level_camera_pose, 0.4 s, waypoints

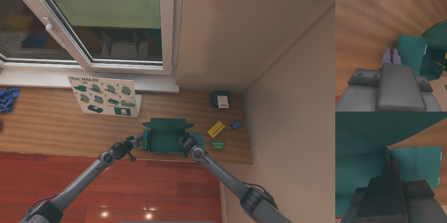R 118 962 182, -1 92 39, 100 0 3, 7. L -189 938 171, 37 79 49, 91 -42 -1, 8. Base. Head 0 69. Camera 1721, 0 93 36, 100 0 0
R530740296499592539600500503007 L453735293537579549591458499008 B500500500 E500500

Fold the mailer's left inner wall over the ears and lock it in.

R530742295499592539600500503001 L458734292553569549580440498044 E501500
